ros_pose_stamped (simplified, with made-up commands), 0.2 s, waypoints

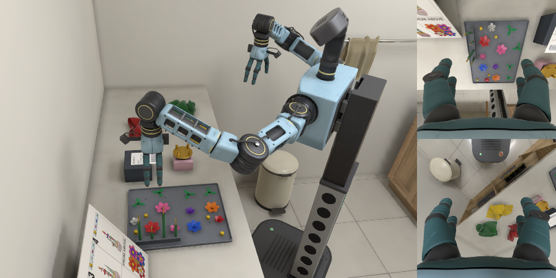R 345 -51 1189, 0 0 -100, 0 100 0, 112, tips 19 -66 131, 19 66 131, -19 66 131, -19 -66 131. L 372 615 1122, 0 0 -100, 64 -77 0, 112, tips 19 66 131, 19 -66 131, -19 -66 131, -19 66 131. Base. Camera -180 1256 1855, 40 -70 -59, -85 -53 6
right_pose: {position: {x: 0.3446, y: -0.0508, z: 1.1892}, orientation: {x: 0.000, y: -1.000, z: 0.001, w: 0.001}}
right_gripper: {position: 0.1117}
right_thumb: {thumb_x: 0.0186, thumb_y: -0.0658, thumb_z: 0.1312}
right_index: {index_x: 0.0186, index_y: 0.0657, index_z: 0.1312}
right_middle: {middle_x: -0.0186, middle_y: 0.0657, middle_z: 0.1312}
right_ring: {ring_x: -0.0186, ring_y: -0.0657, ring_z: 0.1312}
left_pose: {position: {x: 0.3725, y: 0.6148, z: 1.1221}, orientation: {x: -0.940, y: -0.340, z: -0.002, w: 0.001}}
left_gripper: {position: 0.1117}
left_thumb: {thumb_x: 0.0186, thumb_y: 0.0661, thumb_z: 0.1310}
left_index: {index_x: 0.0186, index_y: -0.0661, index_z: 0.1310}
left_middle: {middle_x: -0.0186, middle_y: -0.0661, middle_z: 0.1310}
left_ring: {ring_x: -0.0186, ring_y: 0.0661, ring_z: 0.1310}
base: {forward: 0.0000, left: 0.0000, turn_left: 0.000}

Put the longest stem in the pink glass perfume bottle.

right_pose: {position: {x: 0.3446, y: -0.0508, z: 1.1891}, orientation: {x: 0.000, y: -1.000, z: 0.000, w: 0.000}}
left_pose: {position: {x: 0.3683, y: 0.6184, z: 1.1161}, orientation: {x: -0.940, y: -0.340, z: -0.002, w: 0.001}}
left_gripper: {position: 0.1079}
left_thumb: {thumb_x: 0.0186, thumb_y: 0.0601, thumb_z: 0.1310}
left_index: {index_x: 0.0186, index_y: -0.0601, index_z: 0.1310}
left_middle: {middle_x: -0.0186, middle_y: -0.0601, middle_z: 0.1310}
left_ring: {ring_x: -0.0186, ring_y: 0.0601, ring_z: 0.1310}
